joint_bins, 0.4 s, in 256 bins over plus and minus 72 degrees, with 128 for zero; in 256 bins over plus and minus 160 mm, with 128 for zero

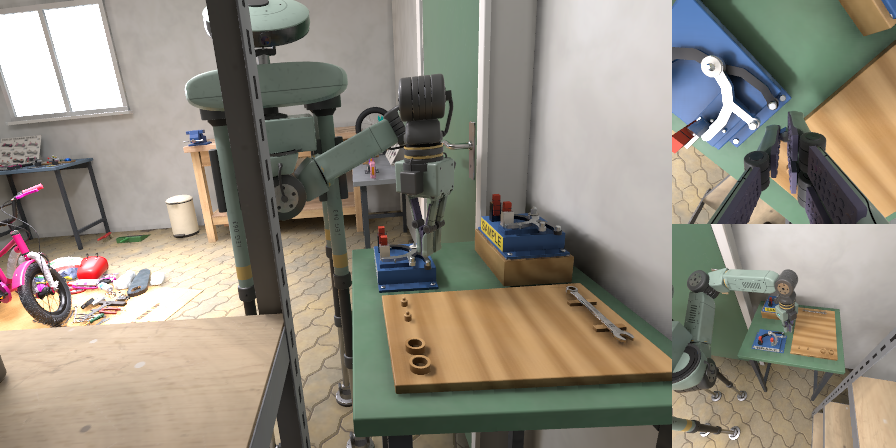R joints -101 111 72 113 64 97 -145, 546 263 914, 1 1 -100, 78 63 2, 6. Torso joints 542. Base. Camera 1189 61 1177, -95 7 -31, 10 99 -9

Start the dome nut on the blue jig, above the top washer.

105 125 118 144 123 130 106 0 129 128 128 128
